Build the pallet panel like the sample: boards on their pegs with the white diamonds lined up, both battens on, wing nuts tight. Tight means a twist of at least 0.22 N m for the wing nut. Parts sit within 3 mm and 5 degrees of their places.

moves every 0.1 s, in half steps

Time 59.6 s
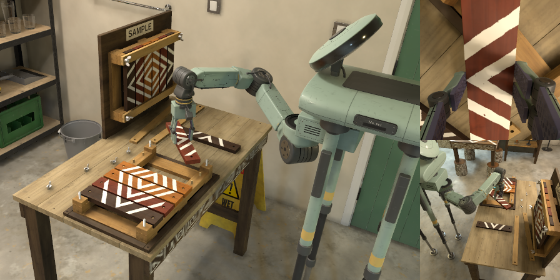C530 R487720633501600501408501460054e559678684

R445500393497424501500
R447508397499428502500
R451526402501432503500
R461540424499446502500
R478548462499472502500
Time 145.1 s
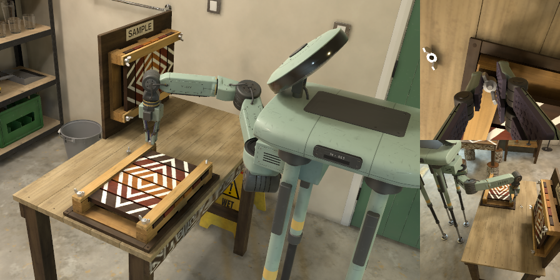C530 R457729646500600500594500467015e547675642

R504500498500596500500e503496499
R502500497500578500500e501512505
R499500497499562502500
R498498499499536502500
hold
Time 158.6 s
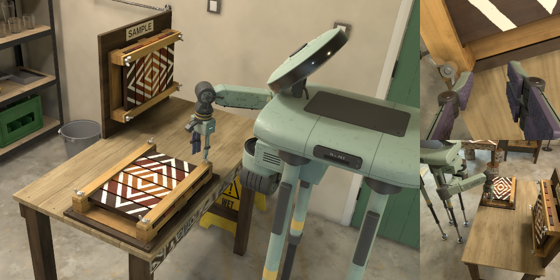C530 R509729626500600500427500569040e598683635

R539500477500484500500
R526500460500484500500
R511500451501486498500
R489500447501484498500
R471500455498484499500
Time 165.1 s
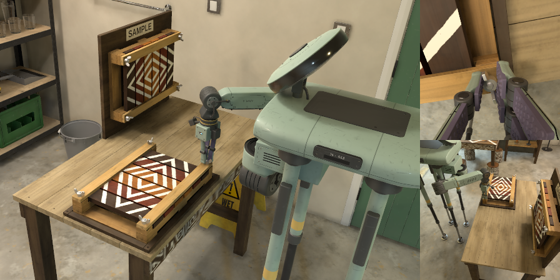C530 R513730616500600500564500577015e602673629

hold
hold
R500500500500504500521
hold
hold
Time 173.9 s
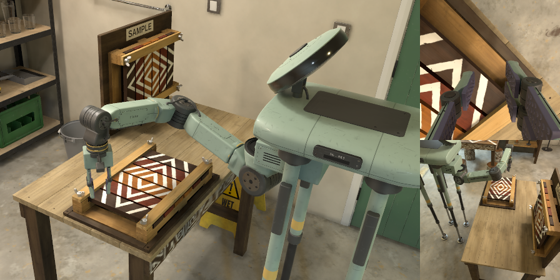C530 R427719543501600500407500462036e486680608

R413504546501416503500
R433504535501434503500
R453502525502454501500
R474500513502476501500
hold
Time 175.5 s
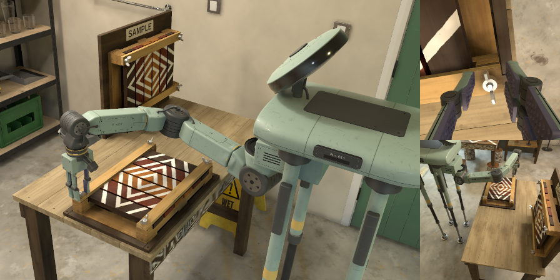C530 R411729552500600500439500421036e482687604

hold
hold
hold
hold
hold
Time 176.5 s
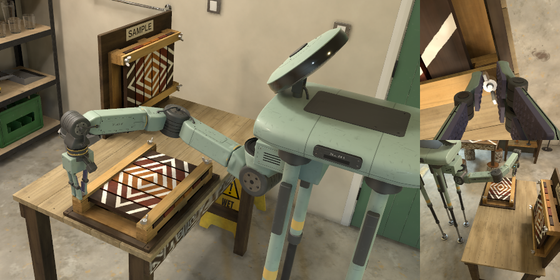C530 R411730552499600500430499429015e482687605

R497500498501572498500
R497500498500586500500
R495500497500594500500
R496500500500594500500
R496500500500594500500
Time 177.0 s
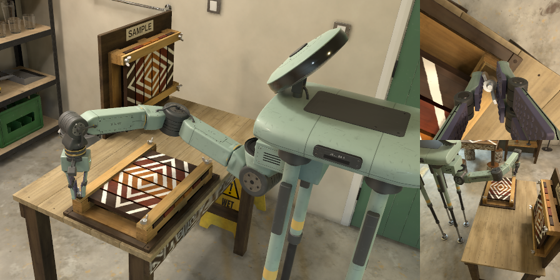C530 R410730551500600500400500499015e482685603

R495500501500596500500
R495500501500598500500
R496500502500592500500
R496498502500580500500
R499498502500560500500
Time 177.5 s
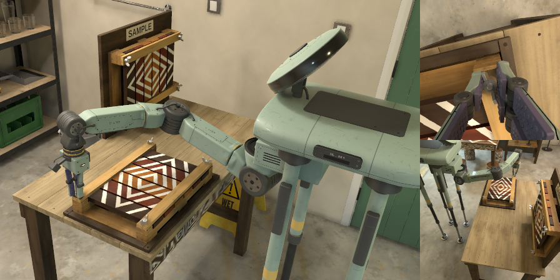C530 R409730552500600500428500569015e482682602

R499498502500536500500
hold
hold
R500498500500504500521
hold
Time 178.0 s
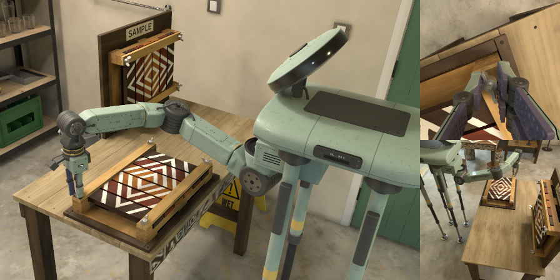C530 R409729552500600500435500576019e482682602

hold
hold
hold
hold
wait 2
R500474500
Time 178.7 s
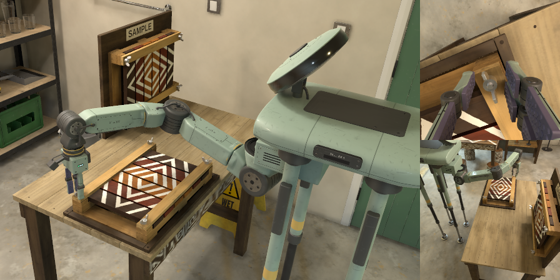C530 R409729552500600500436500577036e482682602

R504444500500500500511
R520420498
R534412497500500500524
R546422497
R551436495500500500520
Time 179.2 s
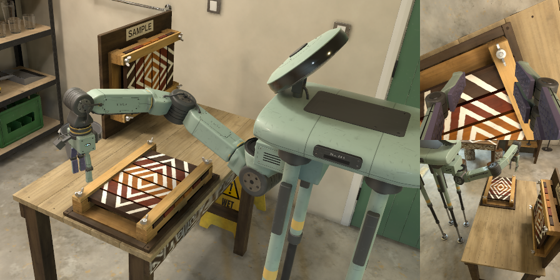C530 R417708551500600500436500577062e486672602

R544452496
R536464498
R522480499
hold
hold
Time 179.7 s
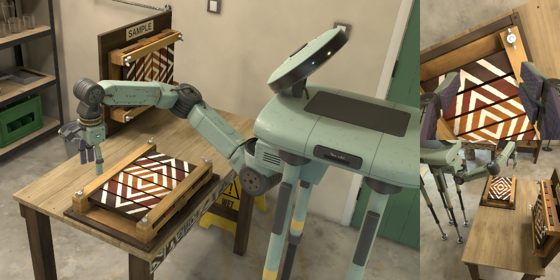C530 R423702550500600500436500577069e490667605

hold
hold
hold
hold
hold
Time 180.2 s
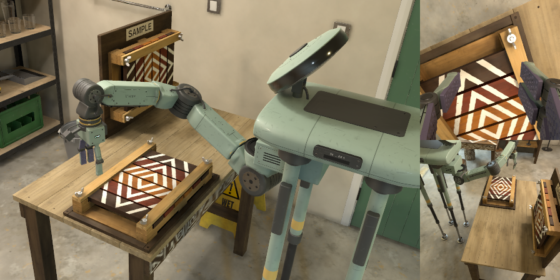C530 R423702550500600500436500577069e490667605

hold
hold
hold
hold
hold
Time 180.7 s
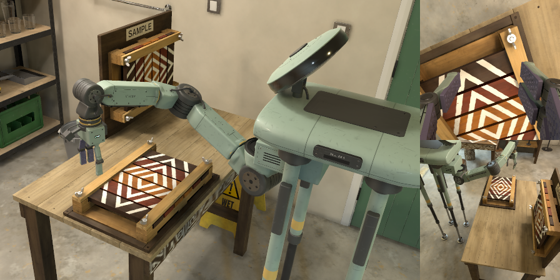C530 R423702550500600500436500577069e490667605

done
